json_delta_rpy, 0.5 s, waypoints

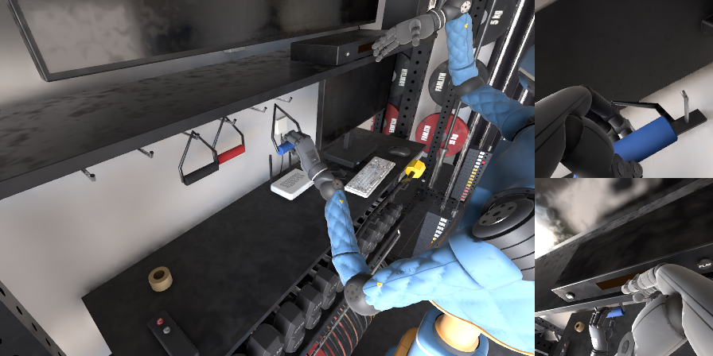R 438 -167 594, -5 89 -44, 98 -5 -22, 96, tips 17 -13 122, 29 106 124, 6 107 125, -18 107 121. L 629 89 315, 97 -20 -14, -15 -4 -99, 25, tips 17 -22 123, 25 -63 125, 6 -63 124, -14 -63 121. Camera 98 757 722, 59 -60 -54, -73 -68 -4

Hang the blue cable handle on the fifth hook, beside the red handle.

{"right": {"position": {"x": -0.3, "y": -0.2, "z": 0.1}, "rotation": {"roll": 0.0, "pitch": -0.1, "yaw": 0.0}}, "left": {"position": {"x": 62.6, "y": 0.3, "z": 14.0}, "rotation": {"roll": 0.9, "pitch": -7.0, "yaw": 0.3}, "grip": 0.10, "thumb": {"thumb_x": 3.7, "thumb_y": -34.9, "thumb_z": -12.0}, "index": {"index_x": -1.0, "index_y": 18.2, "index_z": -6.8}, "middle": {"middle_x": 0.0, "middle_y": 9.7, "middle_z": -4.3}, "ring": {"ring_x": -0.1, "ring_y": 2.7, "ring_z": -1.0}}}
